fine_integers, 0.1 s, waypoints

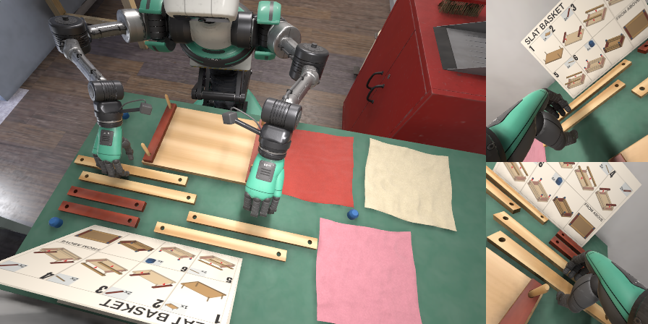R 694 -175 842, -1 0 -100, 100 -5 -1, 36, tips 15 21 124, 21 73 125, 4 72 126, -12 73 122, -28 75 109. L 788 209 929, 0 0 -100, -98 18 0, 37, tips 15 -21 124, 21 -73 126, 4 -73 125, -13 -74 121, -28 -76 110. Base. Camera 1012 198 1511, -48 -4 -88, -10 99 1
69395,-17516,84153,-22760,-21597,109,3613,1494,2133,12394,2114,7253,12514,425,7239,12553,-1228,7311,12197,-2752,7543,10918,78798,20875,92928,20076,-24156,10,3739,1497,-2052,12444,2119,-7310,12554,363,-7272,12529,-1260,-7386,12150,-2759,-7589,10967,0,0,0

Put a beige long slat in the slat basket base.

69402,-17457,84189,-22757,-21597,108,3621,1517,2042,12436,2117,7246,12516,424,7232,12556,-1234,7384,12200,-2740,7606,10918,78852,20911,92987,20156,-24076,1,3760,1480,-1988,12443,2122,-7304,12556,358,-7357,12536,-1262,-7374,12150,-2753,-7573,10967,0,0,0
